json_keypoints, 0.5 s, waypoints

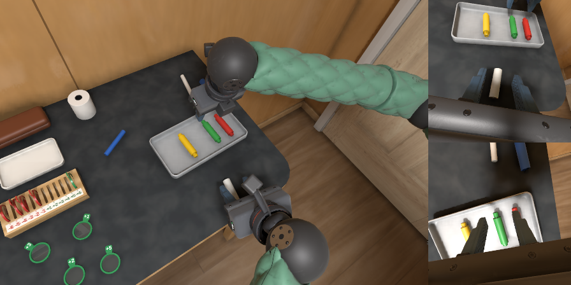R 685 -667 878, 18 -19 -97, -73 -68 0, 42. L 589 -494 869, 44 -63 -64, -82 -57 0, 44. Camera 632 -264 1419, 4 -51 -86, -98 -20 8
{"right": {"points": [664.1, -644.3, 993.4, 707.9, -646.0, 877.5, 662.5, -688.4, 877.6]}, "left": {"points": [536.7, -418.6, 946.2, 563.2, -512.3, 869.2, 615.4, -475.7, 869.0]}}

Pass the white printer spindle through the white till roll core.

{"right": {"points": [740.9, -740.0, 986.5, 772.8, -729.5, 866.8, 719.8, -767.3, 867.1]}, "left": {"points": [536.2, -418.9, 945.8, 562.7, -512.6, 868.8, 614.9, -476.0, 868.6]}}
